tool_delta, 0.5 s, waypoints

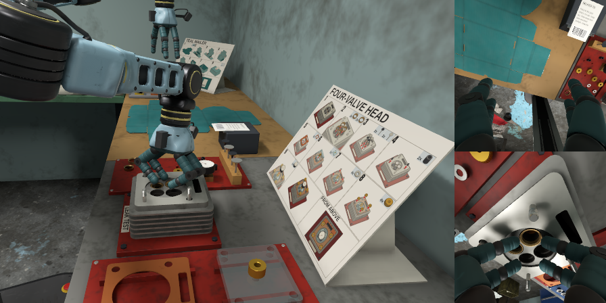R -101 336 589, -9 98 -19, 92 0 -40, 26, tips 19 -21 110, 19 21 109, -19 20 108, -19 -20 108. L -197 123 1111, 0 100 0, 48 0 -88, 112, tips 19 66 131, 19 -66 131, -19 -66 131, -19 66 131. Base. Camera 1213, 3 38 92, 100 -7 0

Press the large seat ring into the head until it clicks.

R499500496500500500501t500500500i500500501m500500500r500500500 L500500500 B500500500
